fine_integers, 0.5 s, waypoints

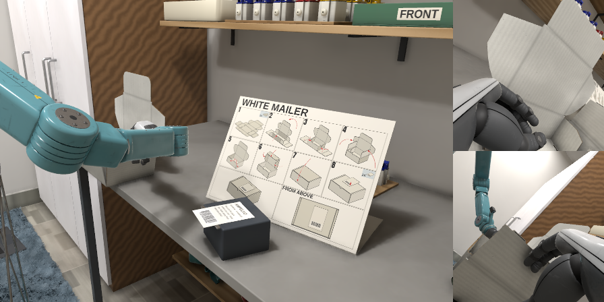R 469 -180 922, 9 64 -77, 10 76 64, 59, tips 15 10 125, 21 84 126, 4 84 125. L 459 79 881, 2 -98 -20, -99 0 -11, 10, tips 19 -35 124, 21 -62 126, 5 -56 123. Base. Camera 27 -1091 1269, 60 73 -33, 77 -63 2
46880,-17962,92154,1984,29039,10584,5939,1510,956,12450,2077,8383,12554,428,8407,12538,45856,7876,88098,13101,-14355,11994,958,1866,-3469,12357,2089,-6213,12554,541,-5640,12281,0,0,0

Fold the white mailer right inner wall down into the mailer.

47764,-11182,92446,1997,29647,8913,5945,1530,1019,12452,2075,8403,12555,430,8454,12501,45977,8153,86939,13242,-14165,11810,1472,1558,-3264,12387,2087,-6205,12555,390,-6143,12452,-4,-1,0
